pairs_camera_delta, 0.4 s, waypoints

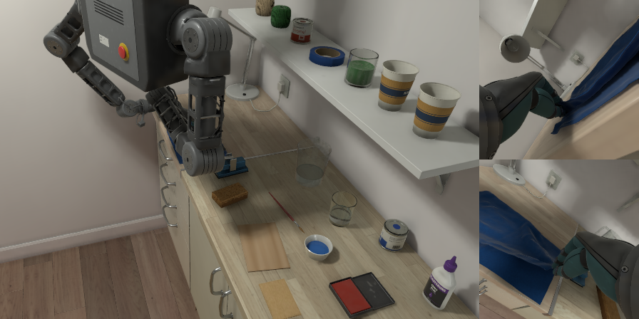R -184 -87 1603, -2 81 58, 90 -23 36, 0, tips 14 40 125, 22 49 125, 3 48 126, -12 47 122. L -297 -217 1908, 43 27 86, -72 68 14, 0, tips 14 -39 126, 21 -50 125, 4 -48 126, -13 -47 122. Base. Camera 958, 6 -82 -57

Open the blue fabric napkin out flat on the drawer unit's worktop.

R: position x=+0 y=+0 z=+0 rotation rx=+0.1 ry=+0.0 rz=-0.2 thumb thumb_x=+2 thumb_y=+11 thumb_z=-4 index index_x=-1 index_y=-5 index_z=-2 middle middle_x=+1 middle_y=-4 middle_z=-2 ring ring_x=+0 ring_y=+0 ring_z=+0 | L: position x=-6 y=-16 z=-13 thumb thumb_x=+2 thumb_y=-19 thumb_z=-7 index index_x=-1 index_y=+10 index_z=-4 middle middle_x=+0 middle_y=+5 middle_z=-3 ring ring_x=+0 ring_y=+0 ring_z=+0
